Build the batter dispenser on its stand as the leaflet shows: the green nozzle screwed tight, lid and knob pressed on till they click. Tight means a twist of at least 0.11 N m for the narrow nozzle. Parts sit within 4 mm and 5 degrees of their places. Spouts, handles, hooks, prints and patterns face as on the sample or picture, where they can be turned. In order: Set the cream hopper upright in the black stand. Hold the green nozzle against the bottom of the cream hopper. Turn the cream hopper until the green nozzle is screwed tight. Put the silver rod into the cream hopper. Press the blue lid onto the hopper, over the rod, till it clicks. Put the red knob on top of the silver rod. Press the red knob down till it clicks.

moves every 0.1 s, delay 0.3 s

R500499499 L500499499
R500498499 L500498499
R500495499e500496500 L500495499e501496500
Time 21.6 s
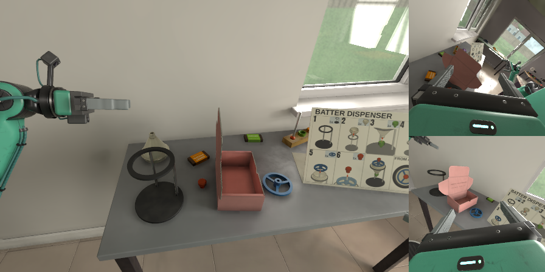C535 R601578313441518579569460561110e618647223 L457555356595517527531459414110e369612287 E497535

R500491499e499492500 L500491499e501492500
R499487498e499487500 L499487498e500488500
R499484498e500484500 L499483498e500484500
R500479499e501480501 L500479499e500480501
R500476499e502477502 L500476499e501477502
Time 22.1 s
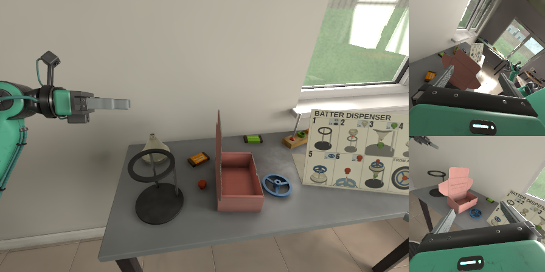C535 R601578313441518579569460561110e618647223 L457555357595517527531459414110e369612287 E497535

R500473499e505475502 L500473499e501476503
R500474499e504476502 L500474499e500476502
R500475499e502477502 L500476499e500477501
R500477499e500478501 L500478499e501479500
R499478499e499478500 L499478498e501479500
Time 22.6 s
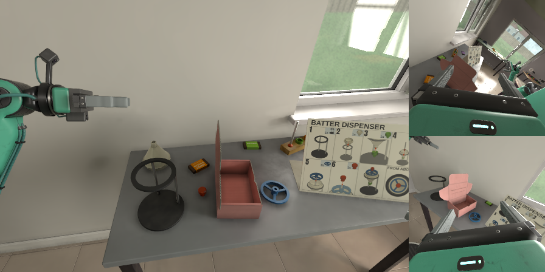C535 R601577313441518579569460561110e620647224 L456553356595517527531459414110e369612288 E497535

R499478499e499479499 L500478498e500479500
R500477498e500478500 L500477499e500478501
R500477498e501478501 L500476499e501478501
R500478499e500479500 L499478499e501479500
R500478499e501478500 L499478499e500479500
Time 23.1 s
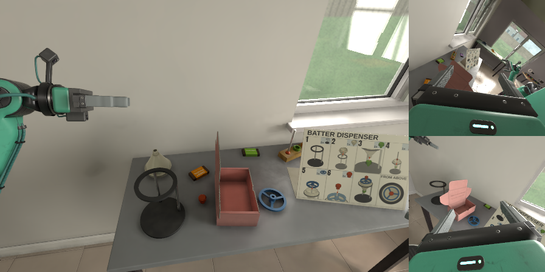C535 R601576313441518579569460561110e620647224 L457553356595517527531459414110e369612288 E497535

R500478499e500479500 L500478498e500479500
R500479499e499479500 L500478498e501479500
R500478499e500478500 L500478499e501479500
R499476498e501478501 L500477499e501478501
R499477498e501478501 L500477499e500478501
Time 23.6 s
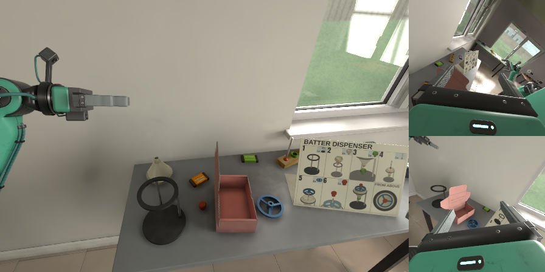C535 R601576313441518579569460561110e620647224 L457553356595517527531459414110e369612288 E497535

R500479499e499479500 L500479498e500480500
R500479499e499479500 L499479498e501480500
R500477499e500478500 L499477498e501479500
R500476498e502477501 L500476499e500477501
R500478498e500479500 L500478499e500478501
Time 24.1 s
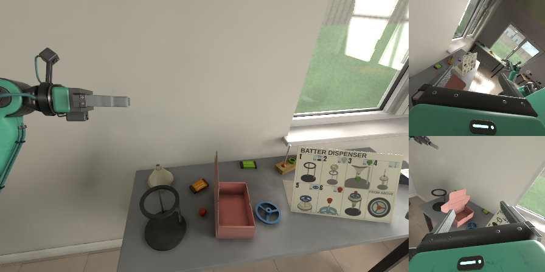C535 R601577313441518579569460561110e620647224 L457554356595517527531459414110e369612288 E497535

R499478499e500479501 L500478499e501479501
R499477499e501478501 L499477499e501479501
R500477499e501478500 L499477498e500478501
R500479498e499479500 L500479498e500479500
R500479498e499479500 L500478498e501479500
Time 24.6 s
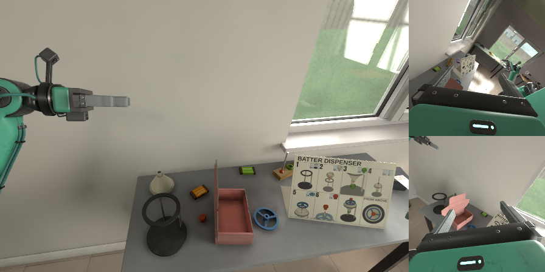C535 R601576313441518579569460561110e620647224 L457553356595517527531459414110e369612288 E497535

R500478499e500478500 L500478499e501479501
R500479499e499479500 L500479499e501479500
R499482499e496481499 L500483499e500481498
R499486498e496485498 L499487498e500485498
R500491498e498490499 L499491498e501491499
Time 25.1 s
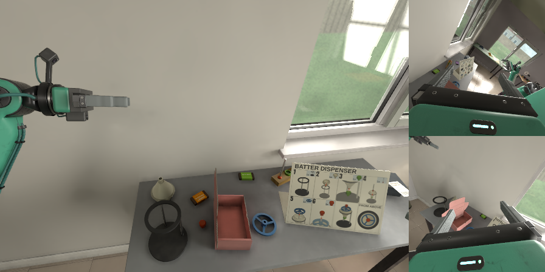C535 R601577313441518579569460561110e620647224 L457553356595517527531459414110e369612288 E497535

R500495498e500496500 L500494498
hold
L500498499
hold
hold
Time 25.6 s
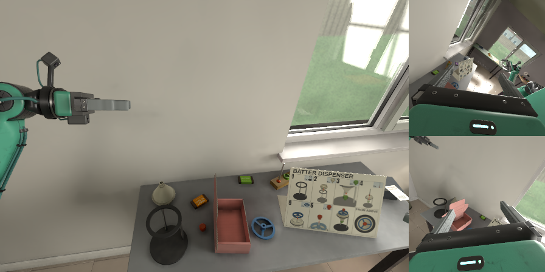C535 R601578313441518579569460561110e618647223 L457555356595517527531459414110e369612287 E497535

hold
B501497502
B502491508
B504482515
B505473522
B507465528
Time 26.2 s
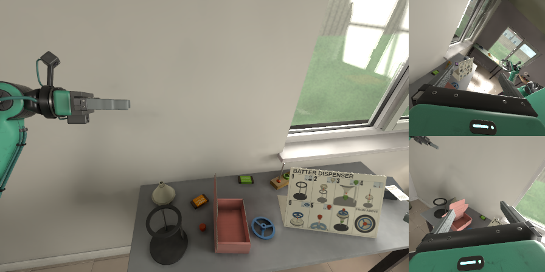C535 R601578313441518579569460561110e619647223 L457555356595517527531459414110e369612287 E497535

B509458535
B512451540
B513445546
B514440550
B515436553
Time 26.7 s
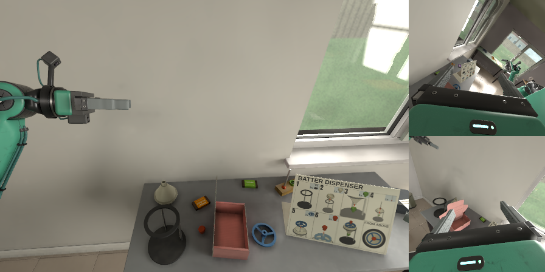C535 R602578313441518579569460561110e619647224 L457555357595517527531459414110e370612287 E497535

B517433555
B517431557
B517430559
B517430558
B517431557
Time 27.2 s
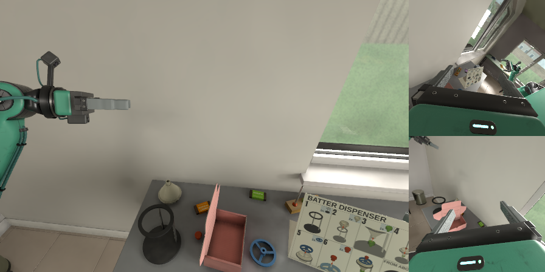C535 R601578313441518579569460561110e619647224 L456555357595517527531459414110e369612287 E497535

R499499499 B517434555
B516437553
B514442549
B512447544
B511453538
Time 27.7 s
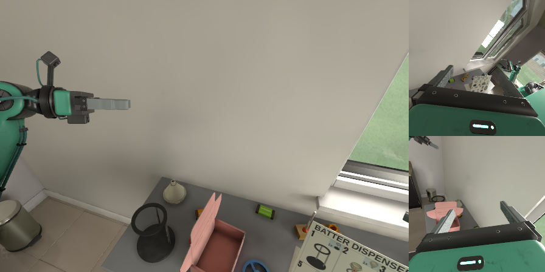C535 R601578313441518579569460561110e618647224 L456555357595517527532459414110e369612287 E497535

B509460533
B507468527
B505476520
B503485513
B501493506
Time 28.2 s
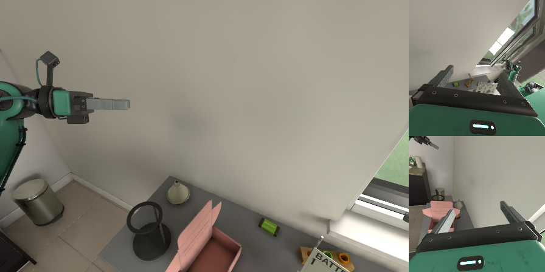C535 R601578313441518579569461561110e617647223 L456555356595517527532459414110e368612287 E497535

hold
hold
hold
hold
hold
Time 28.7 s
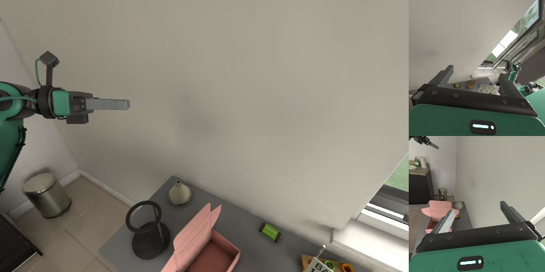C535 R601578312441518579569460561110e618647223 L456555356595517527532459414110e368612286 E497535

E497507
E487527
E475554
E466571
E468567
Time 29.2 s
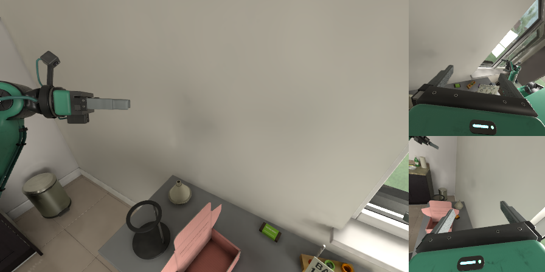C536 R601578313441518579569460561110e618647223 L456555356595517527532459414110e369612286 E497536

hold
hold
hold
hold
hold
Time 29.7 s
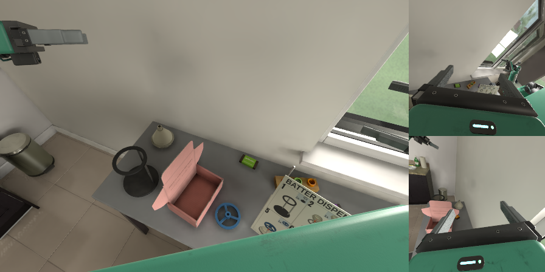C552 R589573328431518570560460570110e618641242 L439549351590517540543459420110e362606270 E489552

hold
hold
L500507502499499501460
L500517508499497503460
L501531515498495506460
L501543521496494507466
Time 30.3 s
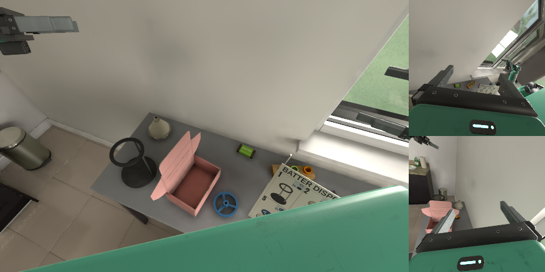C554 R588572330430518569559460570110e618641244 L438549351590517541544459420110e362606269 E488554

L501551524495492508500
L501553526495492509500
L501553526495492510500
L501553526495492510500
L500553525496491510500
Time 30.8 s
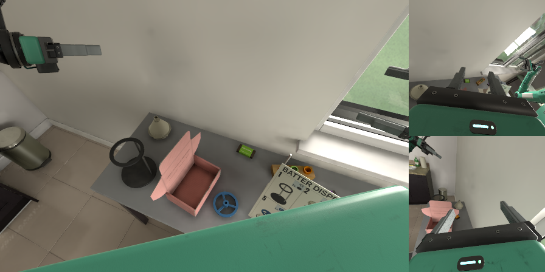C554 R588572330430518569559460570110e618641244 L438570361582530549557460428055e362608267 E488554

L500553525496491509500e511510506
L500553525495491509500e513511508
L500552525495492509500
L499552525495492510500
L500552525495491510500
